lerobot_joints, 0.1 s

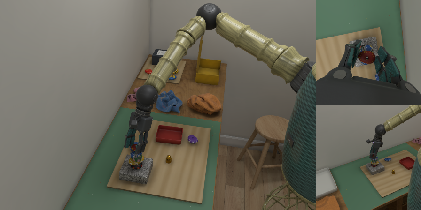R joints 113 44 50 108 96 44 8, 759 -168 171, 20 25 -95, 77 -64 0, 48. Torso joints 709. Camera 695 935 1112, -2 -83 -55, -100 0 3
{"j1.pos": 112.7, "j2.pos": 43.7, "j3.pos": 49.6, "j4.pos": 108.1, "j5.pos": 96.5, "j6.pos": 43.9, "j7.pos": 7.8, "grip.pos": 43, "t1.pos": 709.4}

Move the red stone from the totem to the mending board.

{"j1.pos": 115.0, "j2.pos": 44.2, "j3.pos": 50.5, "j4.pos": 108.5, "j5.pos": 98.7, "j6.pos": 46.1, "j7.pos": 7.3, "grip.pos": 34, "t1.pos": 709.6}
